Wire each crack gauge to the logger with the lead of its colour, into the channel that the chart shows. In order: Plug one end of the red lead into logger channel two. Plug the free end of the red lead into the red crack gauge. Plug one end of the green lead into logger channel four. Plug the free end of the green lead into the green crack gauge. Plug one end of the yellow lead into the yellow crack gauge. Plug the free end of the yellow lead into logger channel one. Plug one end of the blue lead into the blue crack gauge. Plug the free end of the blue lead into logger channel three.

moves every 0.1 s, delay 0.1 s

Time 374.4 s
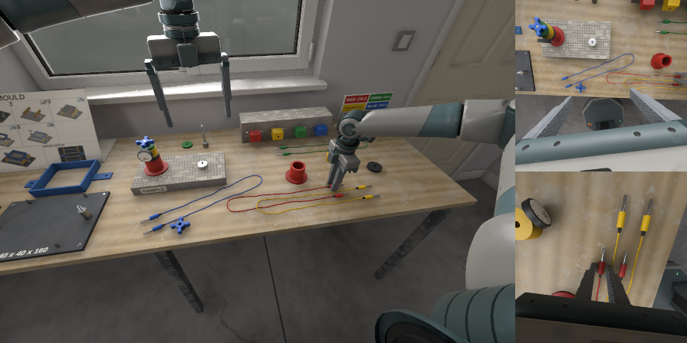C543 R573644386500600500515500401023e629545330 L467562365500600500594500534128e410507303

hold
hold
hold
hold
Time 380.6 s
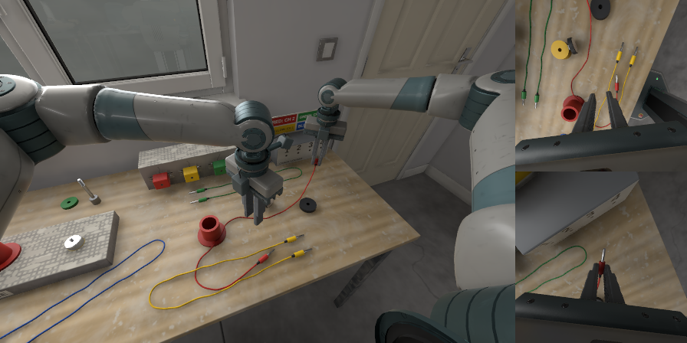C543 R556627401500600500596500474012e614540341 L501615326500600500565500424024e418536314

R491506511501477500500 L519539476500525500500
R491506511500476500500 L517536480500525500500
R492506511500476499500e483503510 L511530485500521499500
R492506510501476499500 L506523491500516499500
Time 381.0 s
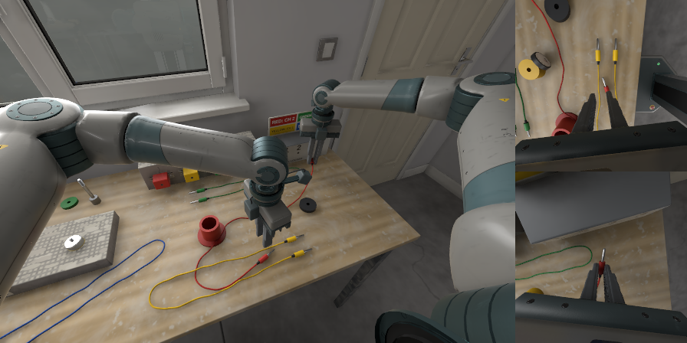C543 R554630405500600500600500501012e610542344 L507628319500600500541500409024e424544316

R492506510501476500500 L502513495
R494506509501477500500 L501506497500504500500
R496505507500481500500
R497503505500485500500
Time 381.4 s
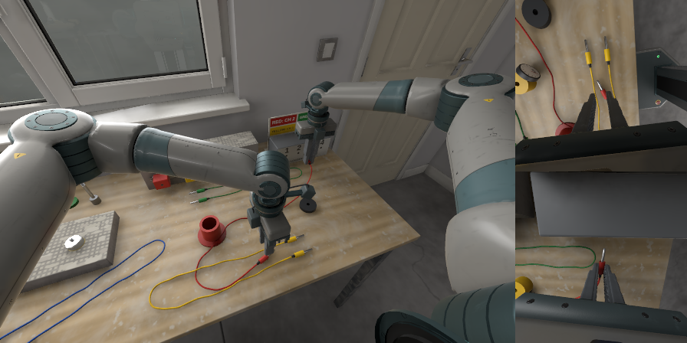C543 R552633408500600500596500527012e607543346 L508632318500600500533500406024e425547316

R498501503
hold
hold
hold
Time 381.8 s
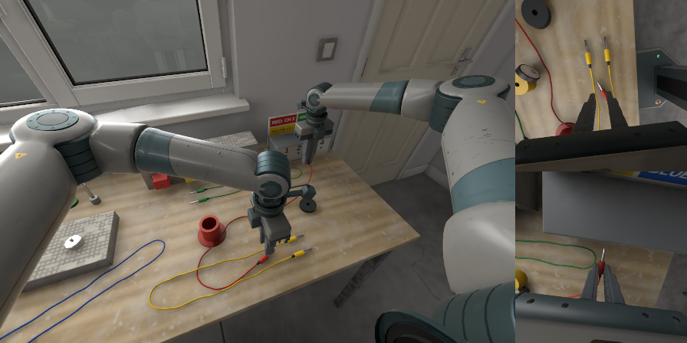C543 R551633409500600500594500534012e605544346 L508632318500600500534500406024e425547316

hold
hold
L499499498
R501499499500499500500
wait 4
R495499500
R492500503500501499500
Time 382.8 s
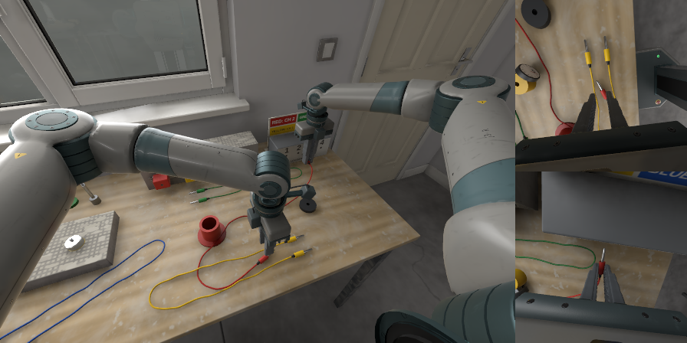C543 R552633409500600500594500535012e605544346 L508632318500600500534500406024e425547316

R490500505
R492500507
R494499509
R495499511
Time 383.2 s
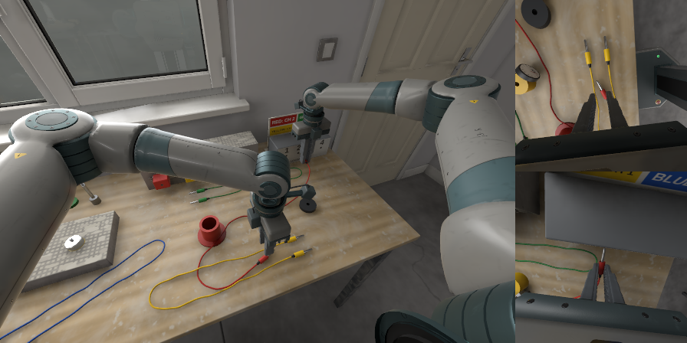C543 R549634411501600500594500534012e602545348 L508632318500600500534500406024e425547316

R494499515
R492498518e478503509
R491498521501500500500e475503510 L499499499
R491498523e474504510
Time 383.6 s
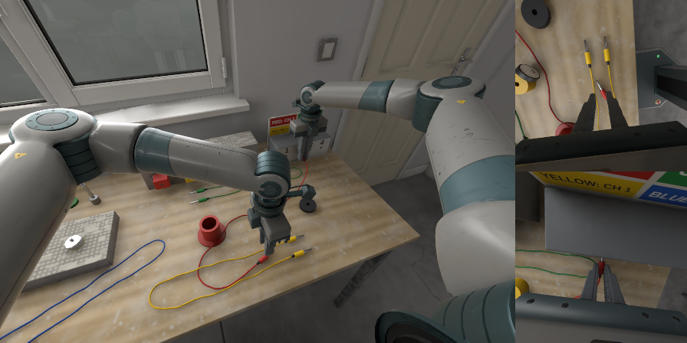C543 R547634416501600499594500534012e596546351 L508632318500600500534500406024e425547316

R493498519e479503508
R495499514
R499499503
R501499497
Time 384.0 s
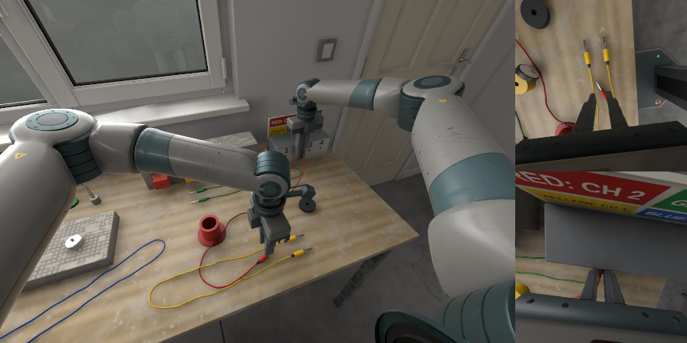C543 R546634420501600498594500534012e592546353 L508631319500600500534500406024e425547317

R501499496
hold
hold
hold
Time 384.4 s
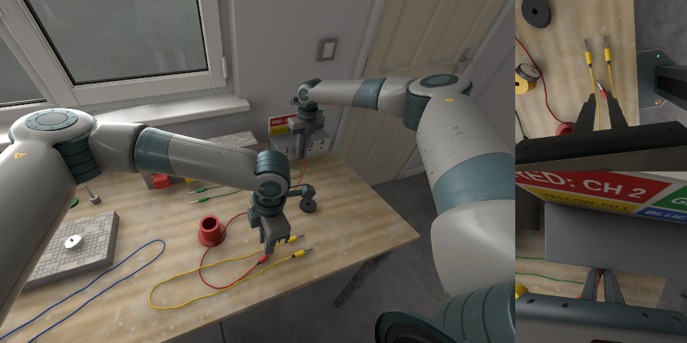C543 R546634419501600500594499534012e594545351 L508631318500600500534500406024e425547316

R500498497501500501512 L498504496500492500500
R500497497 L496510493500484500500
R501490497 L493517491500477500500
R501481494500500500500 L492520490500476500500e494513499
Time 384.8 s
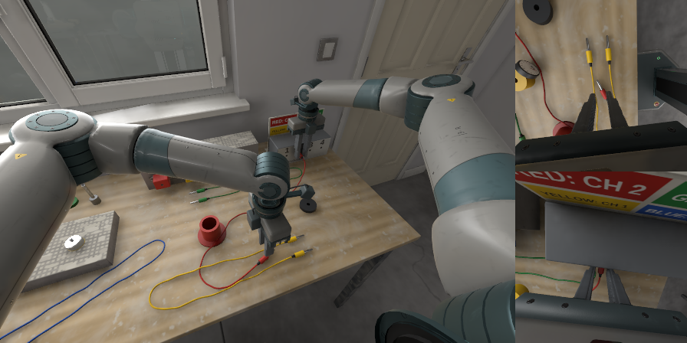C543 R547634419500600500594500534024e595545351 L507633317500600500543500410024e424549316

R504473484 L493519491500479500500e495511500
R507470475 L495515493500484500500
R508477476 L497515495500490500500
R505486485 L499516497
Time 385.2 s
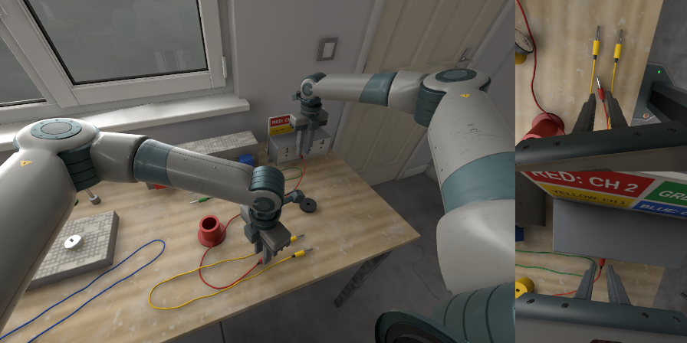C543 R548626414500600500594500534024e602540348 L505639315500600500563500422024e423552316

L499515498
L498511499
hold
hold
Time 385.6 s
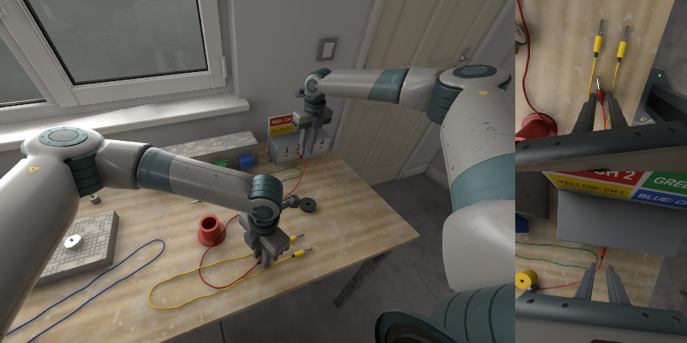C543 R549624412500600500594500534024e603540347 L505644315500600499565500424024e423555316

L500500499501500500476
hold
hold
hold
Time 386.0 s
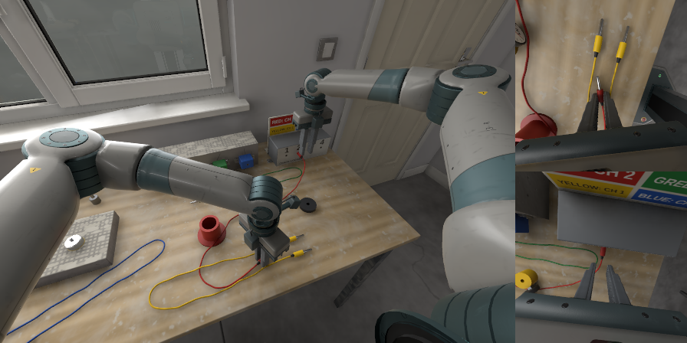C543 R549624412500600500594500534024e603540348 L505644315500600500565500424012e423555316

hold
hold
R494497489500496500500 L497486499500497500500
R486496481500492500500 L493472499500493500500
R471495475500486500500e493495503 L480457499501488500500
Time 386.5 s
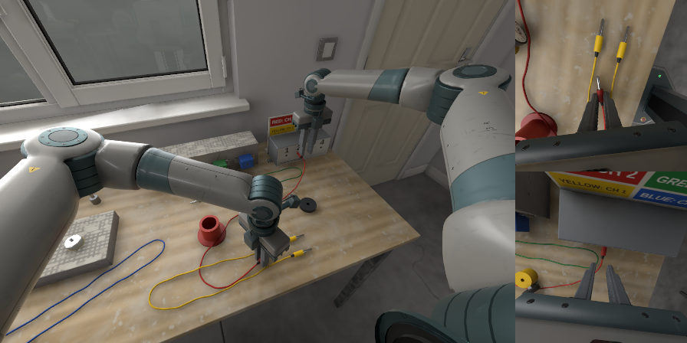C543 R547623410500600500593500537024e603539347 L504641315500600500567500426012e422553316

R456495475500482500500e482496508 L466451498500483500500
R445496478500479500500e470495513 L450457499500480500500
R440497482500477500500 L438468499499479500500
R439498485500477500500 L430482500499479500500
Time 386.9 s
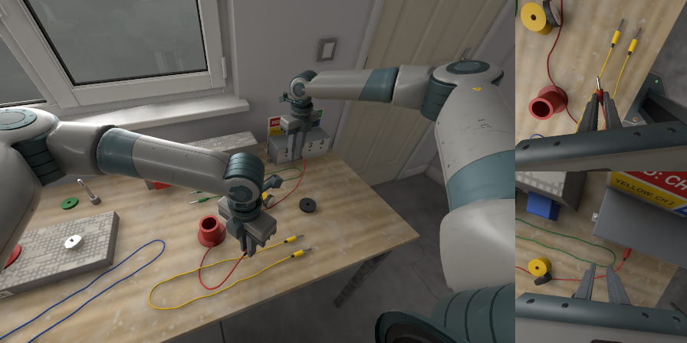C543 R532623403500600500583500556024e597538350 L491627315500600500580500441012e407543312

R439498486500477500500 L427490501500479500500
R439499487500477500500e454500514 L427496504500479500500
R440499487500477500500 L428498509500479501500
R443499488500477501500 L430499517500478501500e445497462
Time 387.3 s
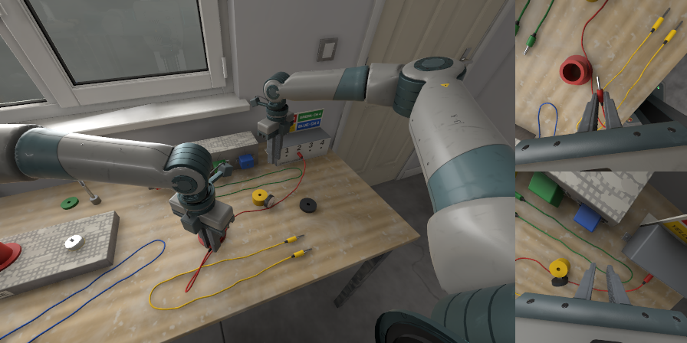C543 R513623399501600500565499576024e583538354 L468625316501600500592499461012e385542300

R448499489500477501500 L432500525500478501500
R459499491500481501500 L436500534500478500500
R469498493500485500500 L441499541500479500500
R483499495 L446500549500479501500
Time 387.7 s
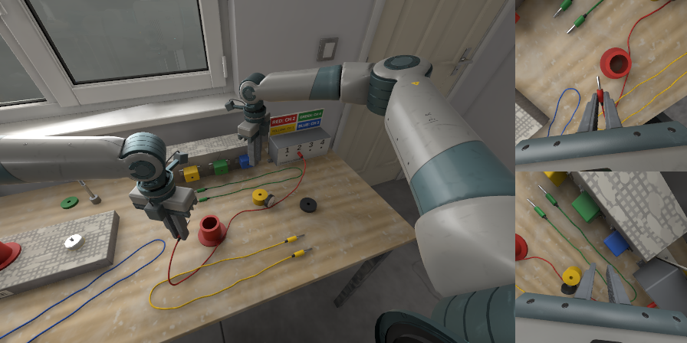C543 R498622396500600500546500589024e572538357 L446625327501600499599499486012e372541289

R492499497 L451501553501479501500e492504493
L455504557501478501500e499506500
L458507558501478501500e505508506
L463513556501479501500e511511511
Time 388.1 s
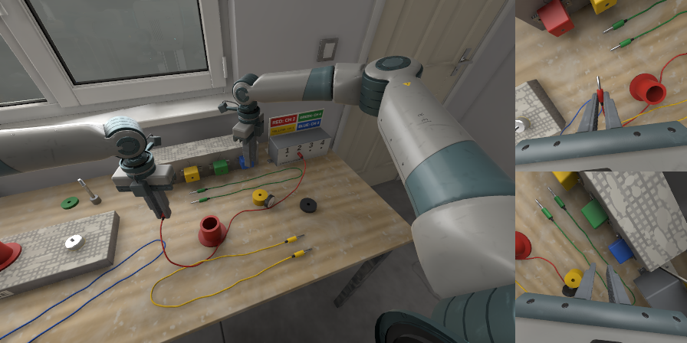C543 R496623396500600500543500590024e570539357 L431627345501600499599499510012e370544287

Re497500500 L469516551501480501500
L478517541501483501500
L486513530501486501500
L493509516
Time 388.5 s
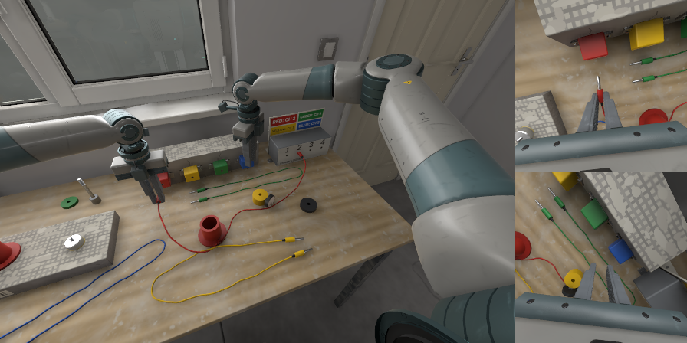C543 R496622395500600500543500590024e570538357 L422631359500600499595500531012e374547291

L498505507
R500499499 L500501502501499500500
L501499500
hold
hold
